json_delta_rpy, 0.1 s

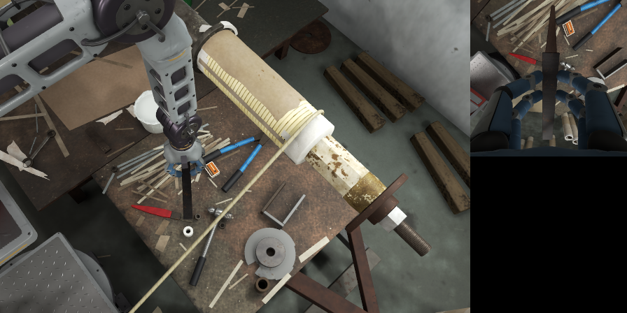R 605 -80 306, -2 0 -100, 84 -55 -1, 19, tips 19 -15 146, 18 20 146, -18 18 147, -18 -17 147. Camera 379 -470 1321, 31 29 -90, 75 -66 5

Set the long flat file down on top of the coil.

{"arm": {"position": {"x": 1.9, "y": 0.4, "z": 22.5}, "rotation": {"roll": 0.0, "pitch": 0.0, "yaw": 4.0}, "grip": 0.03}}
